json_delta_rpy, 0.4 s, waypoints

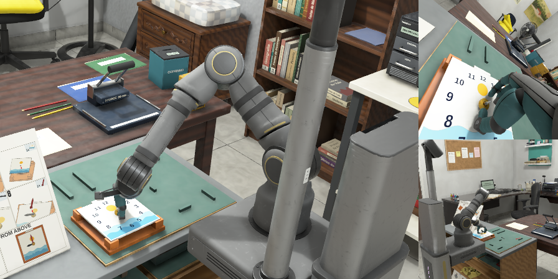R 394 218 47, 1 0 -100, 88 -47 1, 16, tips 14 20 91, 14 59 91, 5 36 61. Base. Camera -593 960 974, 60 -63 -49, -68 -73 10

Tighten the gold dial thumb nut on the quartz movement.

{"arm": {"position": {"x": 0.4, "y": 0.3, "z": -0.3}, "rotation": {"roll": -0.7, "pitch": 0.4, "yaw": 60.2}, "thumb": {"thumb_x": -0.1, "thumb_y": -0.1, "thumb_z": 0.2}, "index": {"index_x": 0.0, "index_y": 0.1, "index_z": -0.1}, "middle": {"middle_x": 0.0, "middle_y": 0.0, "middle_z": 0.5}}}
